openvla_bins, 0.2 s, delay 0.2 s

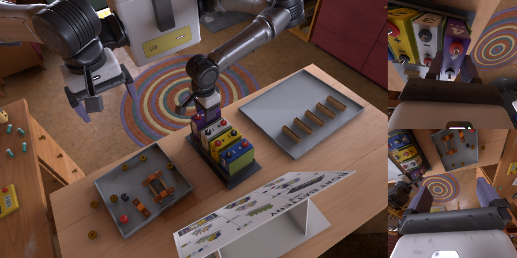R -178 -56 538, 10 60 79, -87 44 -23, 94. L 40 -56 860, 9 61 79, -56 -62 55, 40. Base. Camera 799, -10 -61 -79

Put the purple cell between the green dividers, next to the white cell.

128 128 128 128 128 128 255 129 133 135 128 128 128 2 128 128 128
